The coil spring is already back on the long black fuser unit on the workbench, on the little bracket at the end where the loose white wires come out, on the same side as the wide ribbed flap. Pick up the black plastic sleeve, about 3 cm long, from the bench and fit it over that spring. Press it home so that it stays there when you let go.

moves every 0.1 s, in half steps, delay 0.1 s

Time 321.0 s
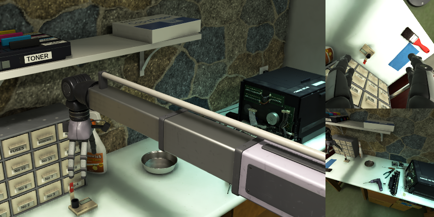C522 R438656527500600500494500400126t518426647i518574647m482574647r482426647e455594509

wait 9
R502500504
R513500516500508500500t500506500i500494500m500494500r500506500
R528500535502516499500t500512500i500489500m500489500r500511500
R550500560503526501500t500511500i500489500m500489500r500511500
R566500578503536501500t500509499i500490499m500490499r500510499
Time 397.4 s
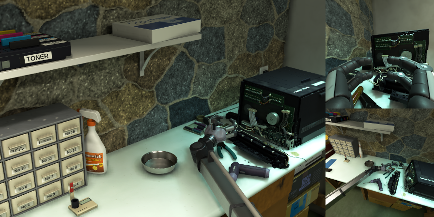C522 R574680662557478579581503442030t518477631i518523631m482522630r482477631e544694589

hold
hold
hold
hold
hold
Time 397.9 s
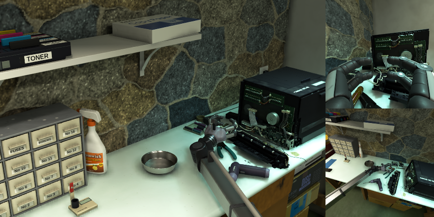C522 R574680662557478579581503442030t518477631i518523631m482522630r482477631e544694589

done
